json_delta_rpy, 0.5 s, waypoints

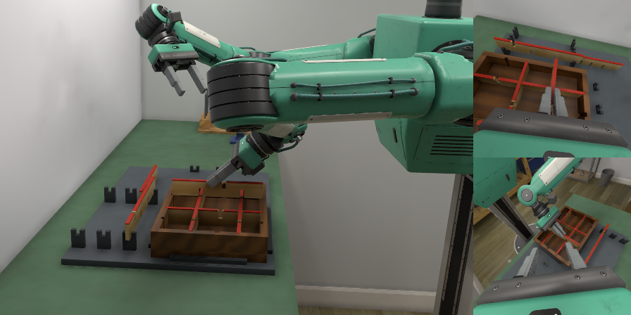R 578 -121 290, -50 54 -68, 73 69 1, 55. L 516 4 106, 74 -2 -67, -3 -100 0, 6. Base. Camera 476 1137 510, -1 -96 -29, -100 0 4

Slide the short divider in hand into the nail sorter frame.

{"right": {"position": {"x": 0.2, "y": 0.4, "z": -0.1}, "rotation": {"roll": 0.1, "pitch": -0.4, "yaw": 0.1}}, "left": {"position": {"x": 2.0, "y": 2.0, "z": -4.0}, "rotation": {"roll": 0.0, "pitch": -0.1, "yaw": 0.0}, "grip": 0.00}, "base": {"forward": -0.2, "left": 0.3, "turn_left": 0.0}}
